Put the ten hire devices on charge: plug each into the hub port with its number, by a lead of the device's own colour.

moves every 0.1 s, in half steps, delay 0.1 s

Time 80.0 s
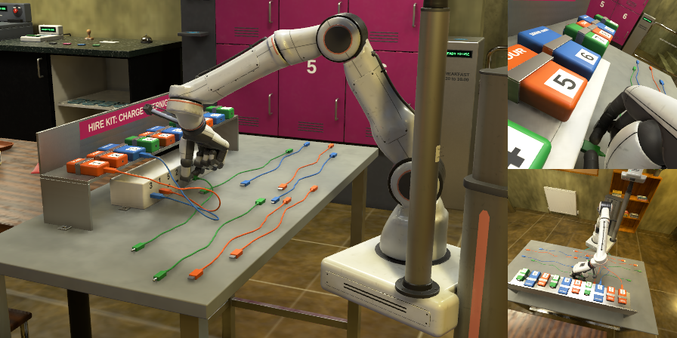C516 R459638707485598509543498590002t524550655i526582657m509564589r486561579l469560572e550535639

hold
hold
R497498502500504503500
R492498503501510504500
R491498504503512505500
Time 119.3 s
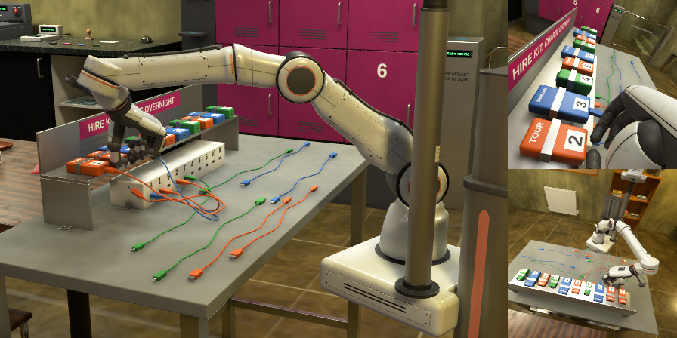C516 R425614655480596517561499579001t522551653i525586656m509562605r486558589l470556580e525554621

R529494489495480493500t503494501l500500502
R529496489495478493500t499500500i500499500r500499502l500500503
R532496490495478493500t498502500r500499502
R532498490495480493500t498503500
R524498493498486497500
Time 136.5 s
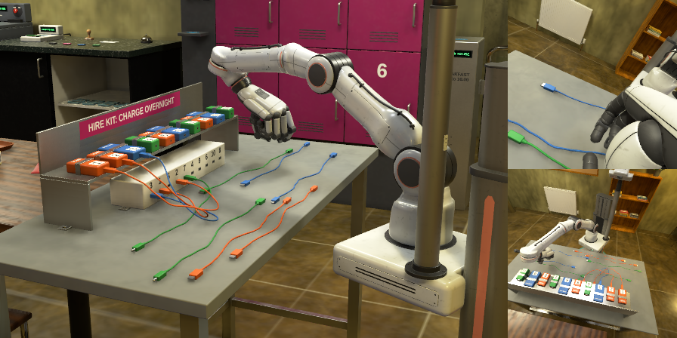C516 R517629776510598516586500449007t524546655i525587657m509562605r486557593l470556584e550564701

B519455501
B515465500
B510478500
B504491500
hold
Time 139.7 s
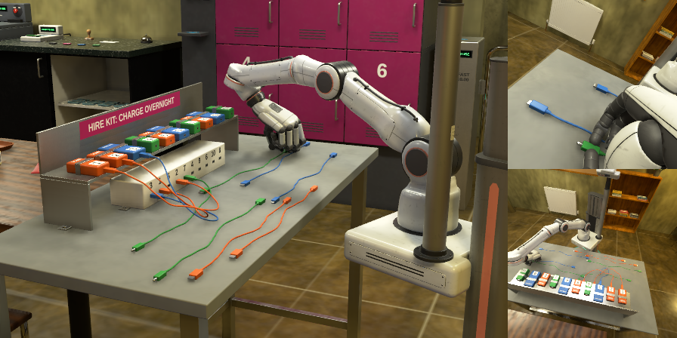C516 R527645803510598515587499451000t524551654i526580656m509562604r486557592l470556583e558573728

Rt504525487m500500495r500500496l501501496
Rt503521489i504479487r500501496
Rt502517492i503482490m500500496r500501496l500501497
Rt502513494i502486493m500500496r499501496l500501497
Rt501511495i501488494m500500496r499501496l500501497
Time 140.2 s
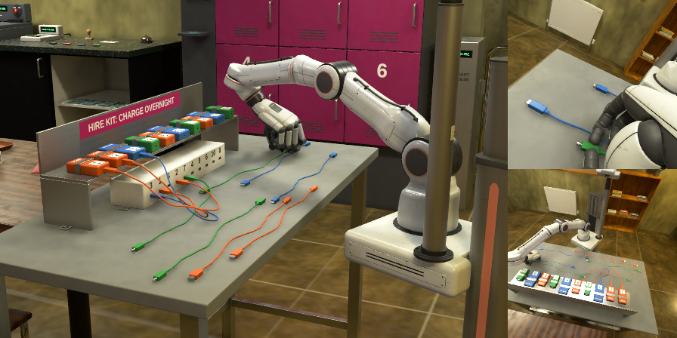C516 R526645803510598515587499451000t524552654i527580657m509561596r486558585l470557577e557573728

R503494500t502512495m500500496r499501496l500501497
R503484500t502515493i502485491m500501497
R511470505i503484491r500502498l500501498
R526454513t502516492m500502498
R544446528r500502499
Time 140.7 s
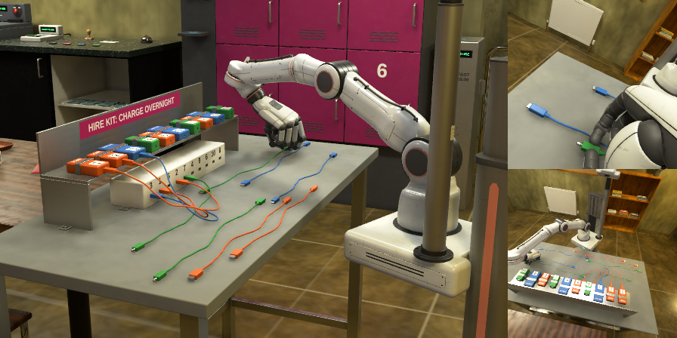C516 R527642804510598516587499451000t524552654i526580657m509562590r486559580l469559573e558572728

R563444544498496501500t502518491i502482489m500502499
R575444557500486500500t503520490i502480488m500501500
R576442559500472500500t503522488i501478486
R561442545500458500500t504525486i501476484
R531448512502448499500i503475483
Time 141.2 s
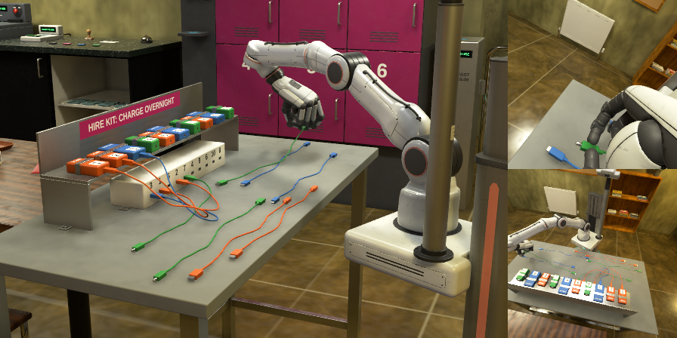C516 R541628815508598516590500457000t524552654i529580657m509564589r486561579l469559572e567565730

R499454481503442498500
R476454458503436498500
R462452446503432500500
R450452440501430502500
R439456438500432500500
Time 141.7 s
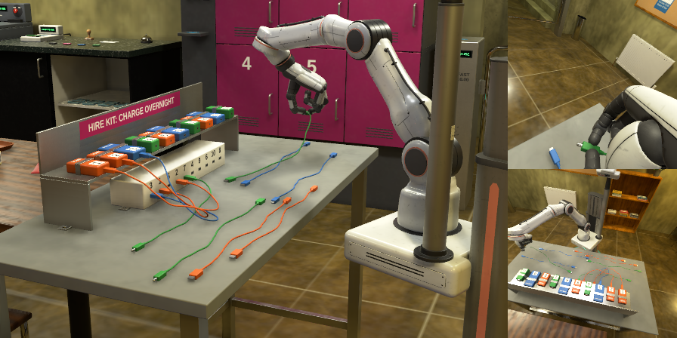C516 R544616814499599517600499509000t523553654i527580657m509564589r486561579l469559572e577541711

R426462437500432500500
R416468437501432502500
R407472438501434502500
R400480441501434502500
R395494452500440503500
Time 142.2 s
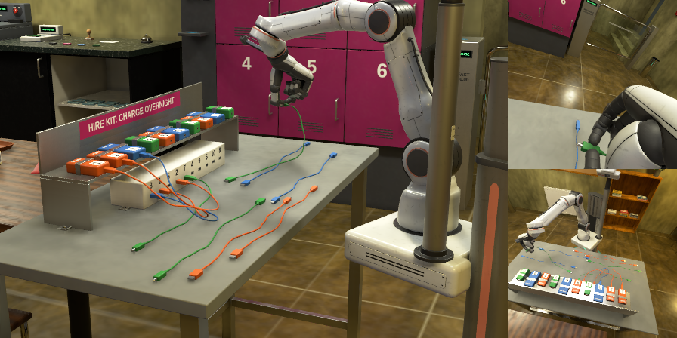C516 R522605796488599512570499571000t523553654i527580657m509564589r486561579l469559572e586530691

R400512466500450503500
R416530488500470503500
R440542508500488503500
R460536516
R472518512
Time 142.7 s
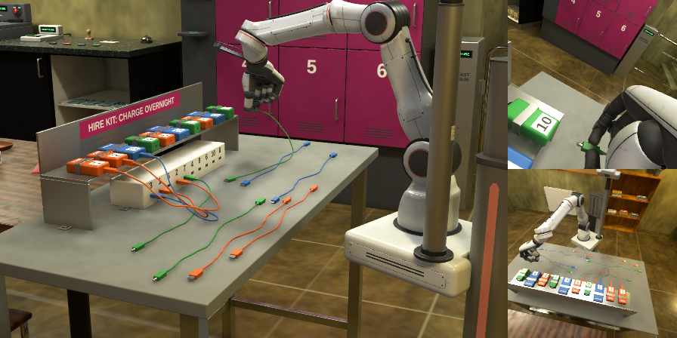C516 R498610789486599507539499592000t523553654i527580657m509564589r486561579l469559572e581531691

R486506505
R497502502t506523487i504476484
Rt505519490i503480487m500500498r499501499l500501499
Rt505515492i503484490m500501497r499502498l500501498
R502498499501502502500t504511495i501487493m500501498l500501499
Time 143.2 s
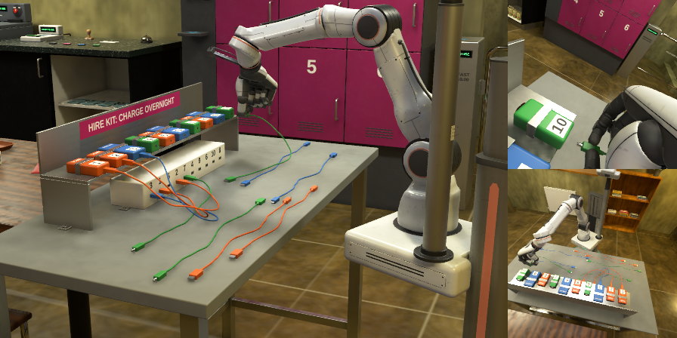C516 R494612791484599507539500592000t523552654i527580657m509564589r486561579l469560572e578533693

R496498501501510502500
R491498501503518500500m500499502r500500501l501499501
R488498504503522498500t502513493i502487492r500499501
R491498504502522499500t502516492i503484491l501499501
R492498503t502519490i504482489
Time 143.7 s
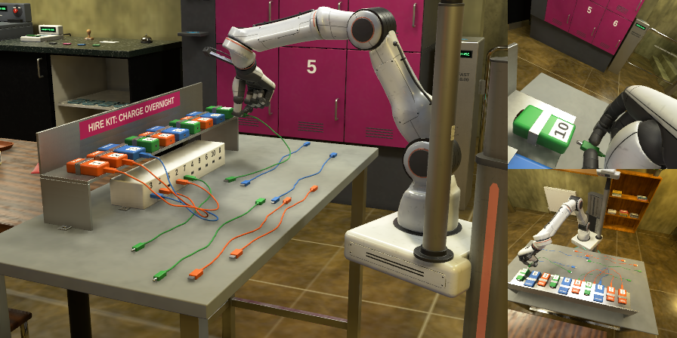C516 R492612792485598511549498587000t525552655i526580657m509564588r485562579l468560571e573536695

R492498503501504502500t503521489i505480488
R495498503t503522488i505478486
R495498503500500500500
R497496502t502519490i504482489
R494496502t502514493i503486492m500501499r500501499l500501499
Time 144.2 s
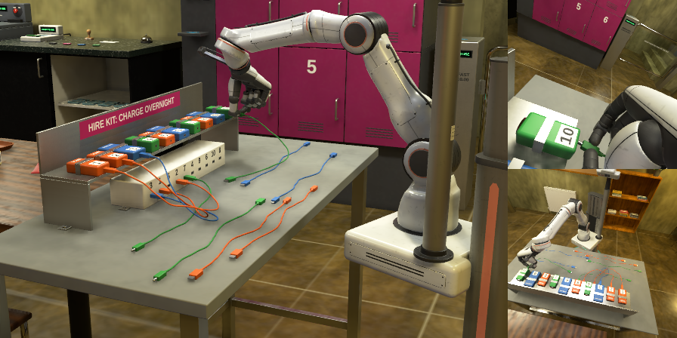C516 R490612793486598512555498584000t525552655i526580657m509564588r486561579l468560571e570538697

Rt502516492i503484491l501500500
R496500501t503518491i504481489m499500500
Rt504521489i505479487m500499501r500500501
Rt504523487i505477485
R499500498t505526485i506475483
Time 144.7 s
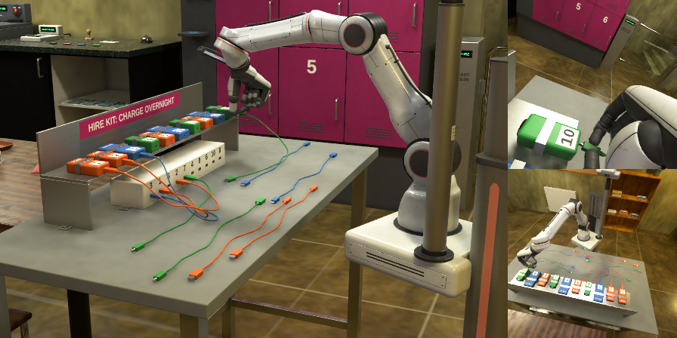C516 R489612793485598512555498584000t524552654i526580657m509564588r486562579l469560571e570539697

R508500494l500500501
R519500492
R519498492
hold
hold
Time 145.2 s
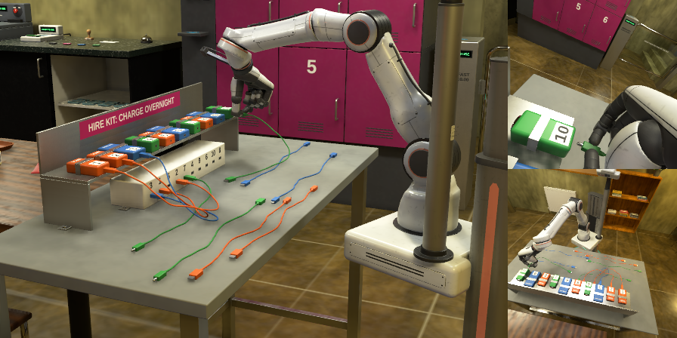C516 R492612792485598512554498584000t524552654i526580657m509564589r486562579l468560572e572537695

hold
R498498501502492499500
R495498503503484500500
R495498503503488500500
R495496503
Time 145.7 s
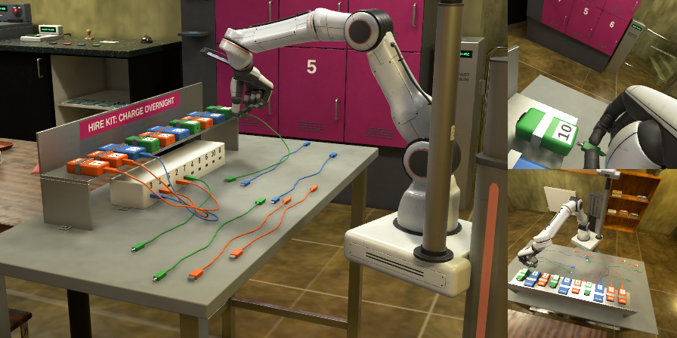C516 R491612792485598512549497587000t524552654i526580657m509564589r486562580l468560572e573536695

R494498502
R495498503
R495496503
R495496503
R496498501
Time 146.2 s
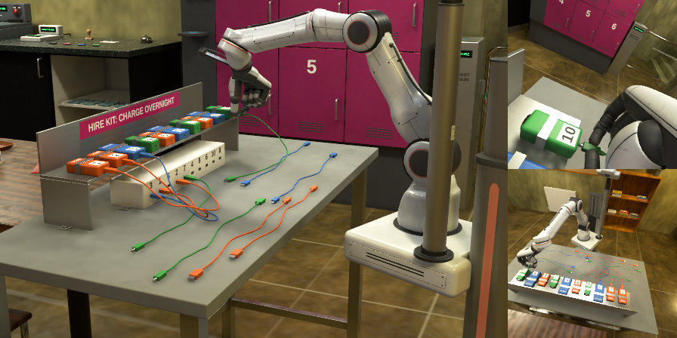C516 R489612793485598512548496588000t523552654i526580657m509564589r486562580l468560572e572537696

hold
hold
R496500501500504503500
R493500500501508504500
R491498501502510506500
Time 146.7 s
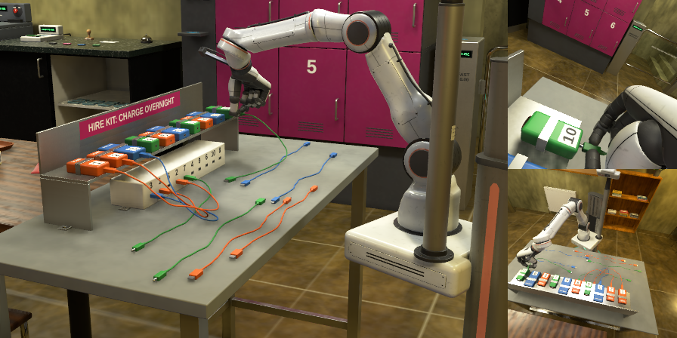C516 R489612793484598513550497586000t522552654i526580657m509564589r486562580l468560572e571537696

R490500503502510506500
R490500503503510505500
R490500503502510503500
R490500503501510504500
R491500504501508504500
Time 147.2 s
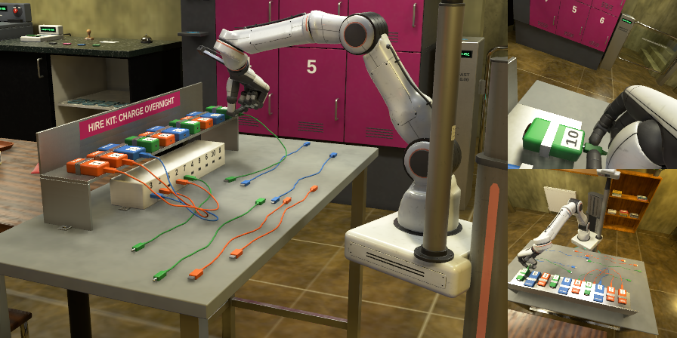C516 R487612793481597516558498582000t520553654i526581657m509564589r486562580l468560572e570538696

R492500503502506503500t508524487l501500500
hold
hold
hold
R495498503500502500500
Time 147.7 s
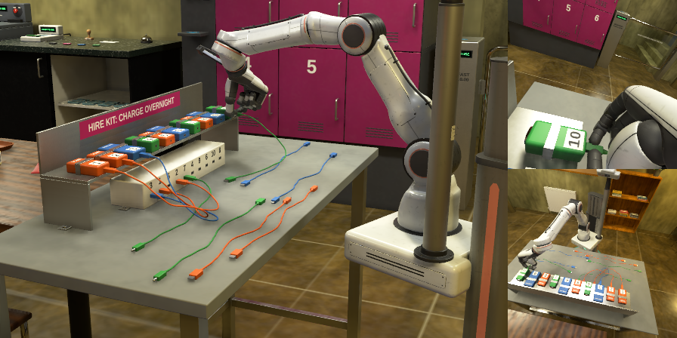C516 R486612794479596518561498579000t520553653i526580657m509564589r486562580l469560572e569539696

R493498505501506502500
R492498503
hold
hold
R498498501t505512495i502486493
R503498500t500501500i500499500
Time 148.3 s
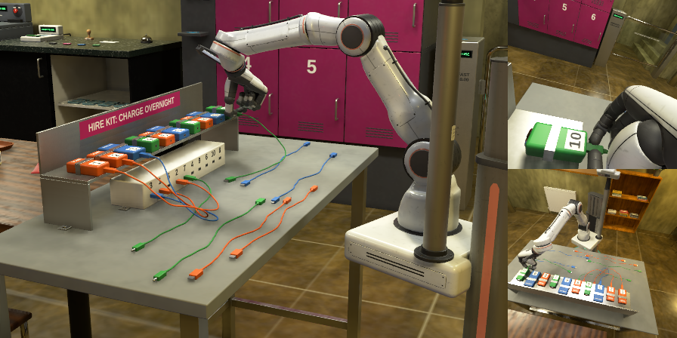C516 R486612794479596519563498577000t519553653i526580657m509564589r486562580l469560572e568539697

Rt500499500i500501500
R502500499t500498500i500502500
Rt501498499i500502499
Rt501497500i500502500
Rt500496500i499503500
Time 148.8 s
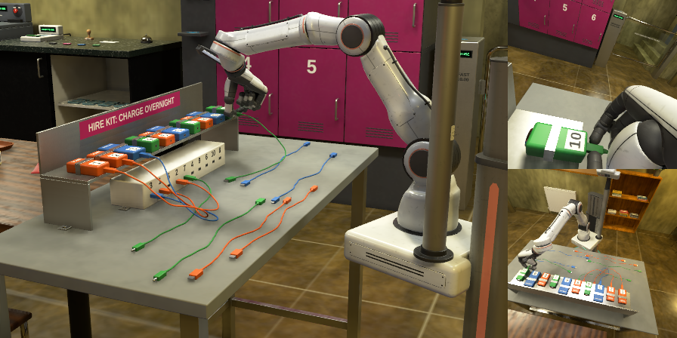C516 R486612794479596519563498577002t519551653i526583657m509564589r486562580l469560572e568539697

Rt500497500
hold
hold
hold
R508482497t502495501i499504500m500498506r500497504l501498504
R514464492498498497500t505494501i500503499m500497510r500498504l500498504
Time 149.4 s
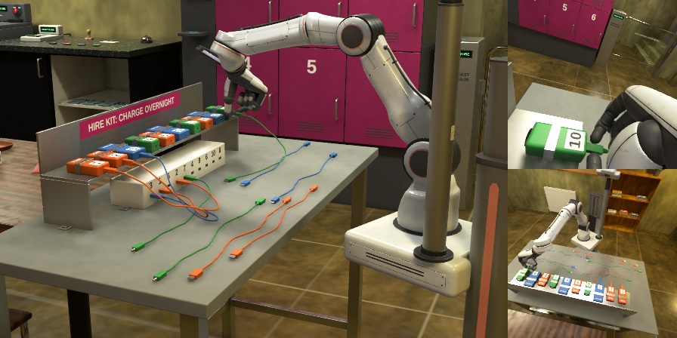C516 R486613794479596519563498577006t519548653i525586657m509564589r486562580l469560572e568539697

R530452476493490493500t504497501m500499512r500497509l501497508
R538452456489480488500t503500501m500500509r500499506l500499505
R532462434491460491500m500501506r500499503l501500505
R517480417495442493500t501501500r500500503l501500502
R509490408498436497500m499500502l501500502
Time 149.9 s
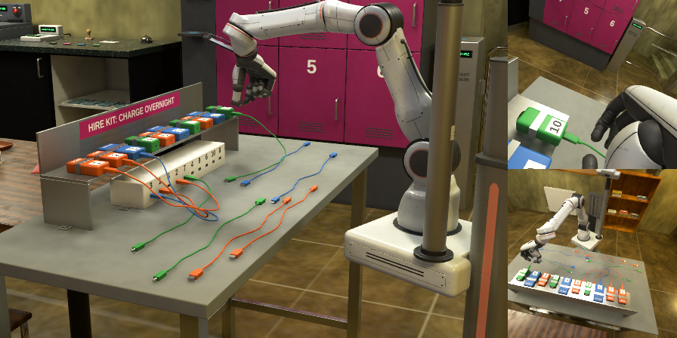C516 R493602782483598509544500590010t524544655i525589656m509562603r486558588l469557581e578532690

R503492407499434498500r500500503l500500502
R501496411499434498500m500500501r500500503l500500502
R498500411498432501500m500500501
R497506412498432501500r500499502l501499501
R498512413498434501500l501499501
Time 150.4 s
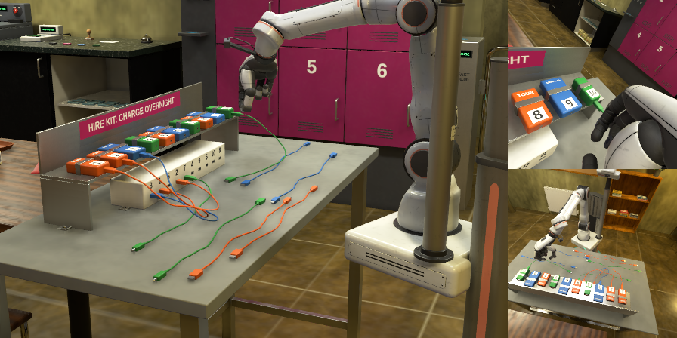C516 R493602759483599499489500599010t524544654i525589656m509562605r486558593l469556584e600524675

R496528415497434502500
R496546417497438502500
R495574427497446502500
R496594442497454502500
R498598462497470502500
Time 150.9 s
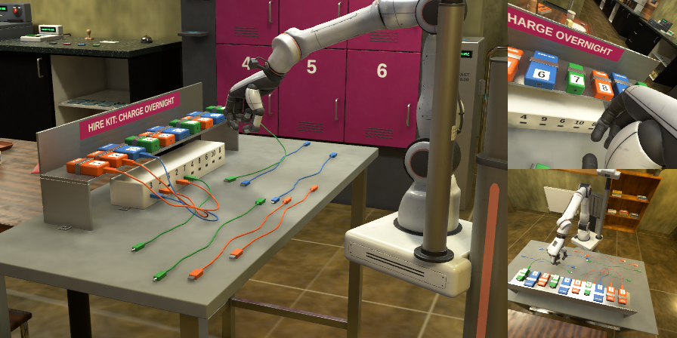C516 R491615734488599489432500574010t524544654i525589656m509561605r486557594l470555585e610523669

R499588478497484502500
R500570490
R500554497498498501500
R503528500
R503508500
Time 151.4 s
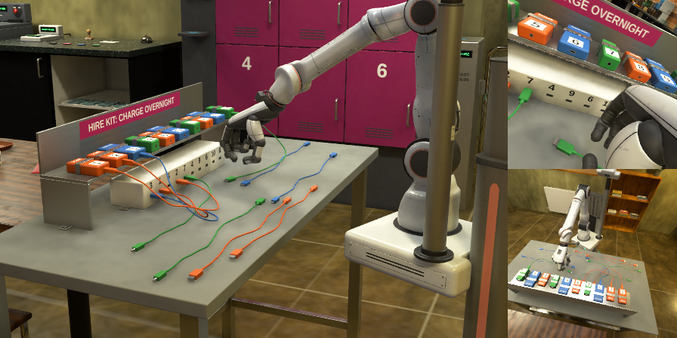C516 R491635730489598486424501565010t524544654i525589656m509561605r486557594l470555585e605523673

hold
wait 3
R500500500
hold
R500500500
hold
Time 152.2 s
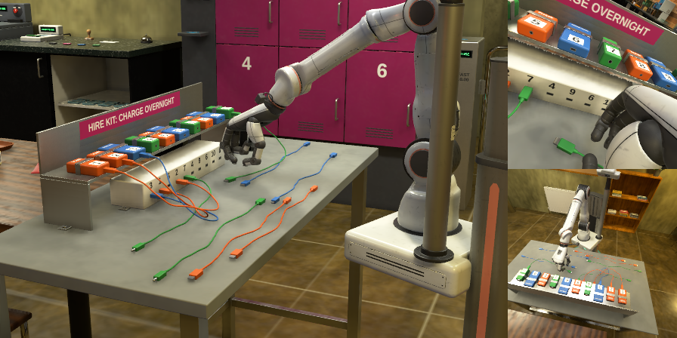C516 R491635730489598486424501565010t524544654i525589656m509561605r486557594l470555585e604524673

hold
R497502495
R490504490500498500500
R483510483
R479514478
R479524478501498502500
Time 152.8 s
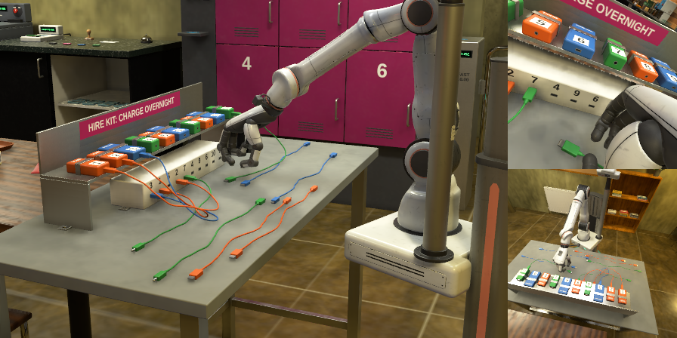C516 R489636728489598486424501564010t524544654i525589656m509561605r486557594l470555585e602524674

R484532484
R486532498
R489522508498500501500
R495514506
R504508499
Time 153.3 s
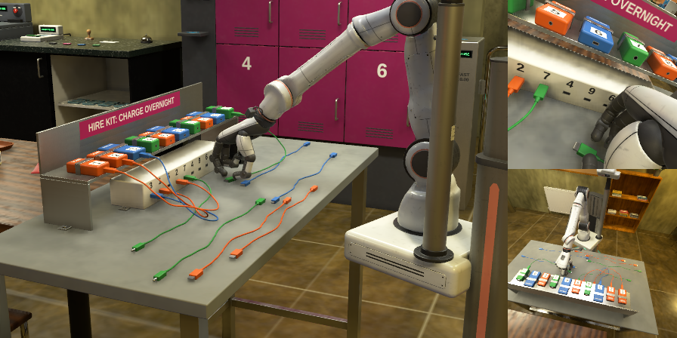C516 R484644725489598486423501564010t524544654i525589656m509561605r486557594l470555585e596525677

R505504497
hold
Rt500499501
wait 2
Rt500502500i500498500
R504502499t500505500i500495500
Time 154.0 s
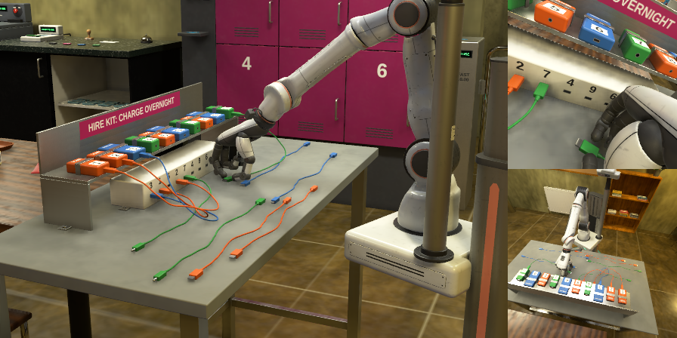C516 R484645725489598485423501564009t524545654i525589656m509561605r486557594l470555585e595525677

hold
Rt500504500i501495500
Rt500503500i501495500
Rt500499500i500499500
Rt500507496i501492495m500500498r500500498l500500498
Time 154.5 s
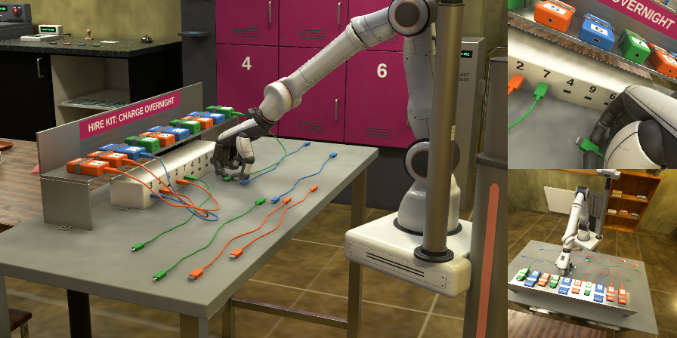C516 R484645725489598485423501564003t525549655i526584657m509561605r486557594l470555585e596525677

Rt502517491i503483490m500500495r500500496l501500496
Rt503524487i505477486r500500496
Rm500500495r500500496l501501496
Rt503525487i505477487m500500496r500500496l501501496
Rm500500496r500500496
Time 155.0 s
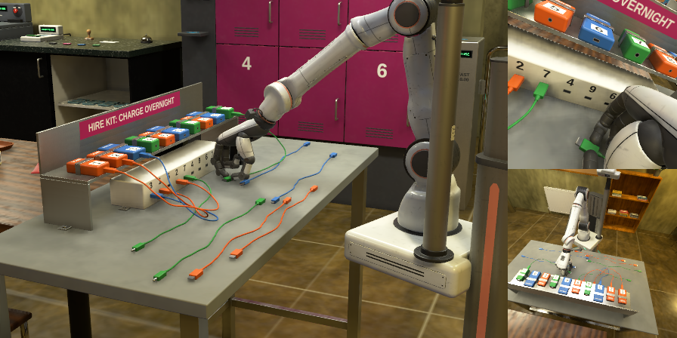C516 R484645725489598485423501564001t525549654i526582656m509562600r486557589l470556580e596525677

Ri505477486m500500496r500501496l500501497
Rm500500496r499501496l500501497
R502500499t503526486m500500496r499501496l500501497
R502490499m500500496r499501496l500501497
R503474500
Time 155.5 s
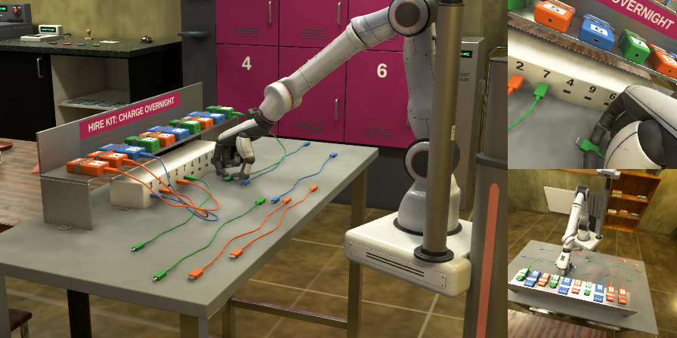C516 R484645725489598485423501564001t525550654i526582656m509562593r486558583l470558575e596525677

R503446500t502522488i504480488m500501497r500502498l500501498
R503422500t502518491i503484491m500501497r500502497l500501498
R502400499t501513494i502488494m500501497l500501498
R503388500500502500500t502515493i501485492m500502498r499502498l500501499
R506390505500514500500t503518491i504483491m500502500
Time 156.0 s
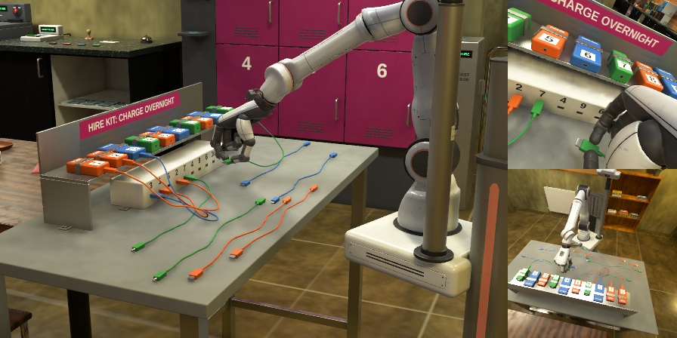C516 R484629725488598486423500564001t524550655i526582657m509563588r486560579l469559571e603524673

R510404510499526498500t503520489i504481489m500501501r500502500
R509442513499536498500t503523488i504478487r500501501l501500501
R510478515499544498500t504524487i501476485
R513506518500550497500
R514520520502554499500t506525486
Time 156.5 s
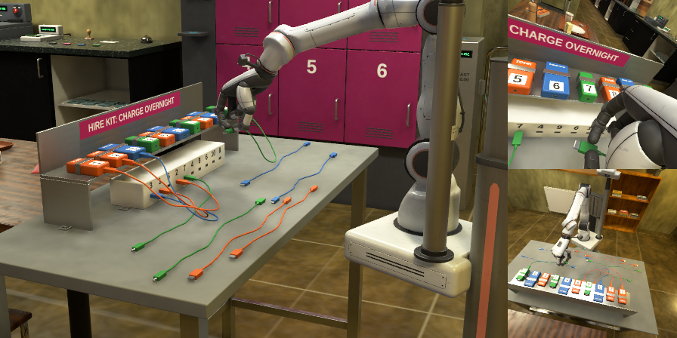C516 R486610728485598489442501582001t523551655i527582657m509564588r486561579l469560572e610523669

R512534521502560499500
R513544522502566499500
R513550525502570499500
R511556526502570499500
R501566529500568497500
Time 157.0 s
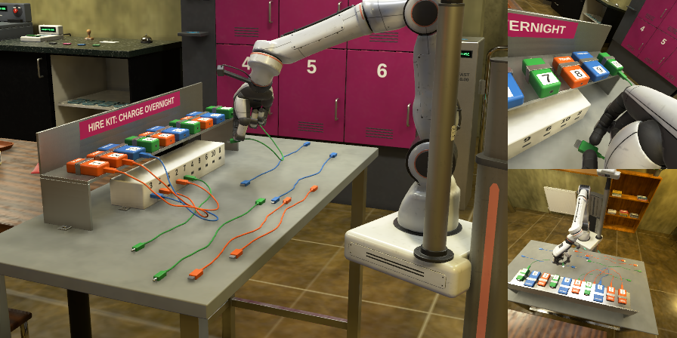C516 R489618735482598499497500600002t526550655i526582657m509564588r486561579l469560572e601524672

R490572531500562497500
R474570528500540497500
R461560525
R465538520500502500500
R473520514
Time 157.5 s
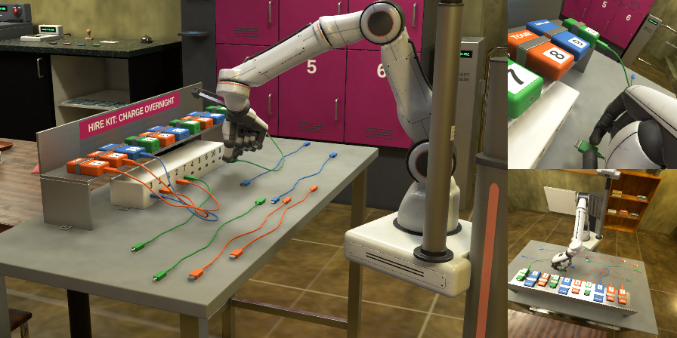C516 R484636742484599507539500592002t526550655i526582657m509564588r486561579l469560572e577531679

R487506506501500502500
R497500502t502522487i504480487r500500499
Rt501518490i503484490m500501498r500501498l500500498
Rt501513493i502488493
Rt501511494i500489494m500500499l500500499
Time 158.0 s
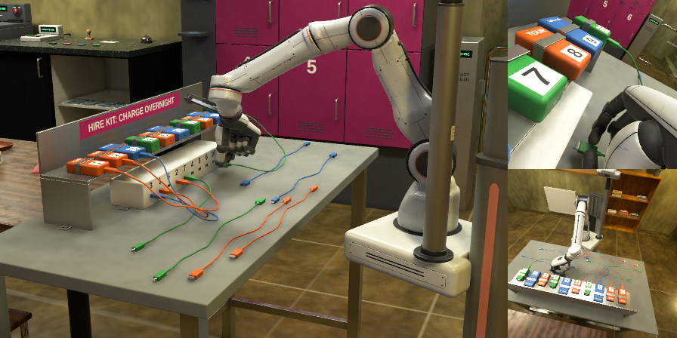C516 R480639744484598507540500592002t525550655i527582657m509565588r486561579l469560571e572533680

Rm500499501r499500500l501500501
R504498499
hold
hold
Ri502490494m500500501r500500501l501499501
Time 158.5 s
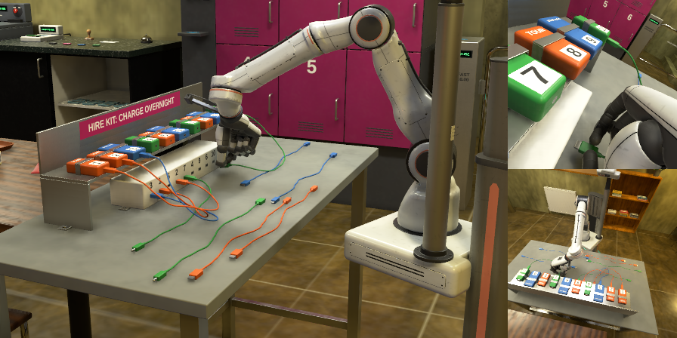C516 R481639744484598507540500592002t525550655i526582657m509564588r485562579l468560572e572533680

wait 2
R500494503500504503500
R496492505499508506500
R495492506499510506500
R493492505498510504500
R493494505
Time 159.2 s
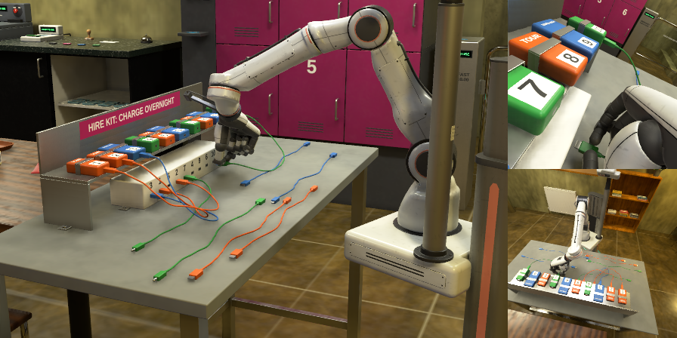C516 R479638745481598508545502589002t525550655i526582657m509564589r485562579l469559572e572533681

R495496503t501513493i502488494
R497498502i502489494
R497498502t502512494i502490495
R497498502501502502500
R495498503t502513493i502488494
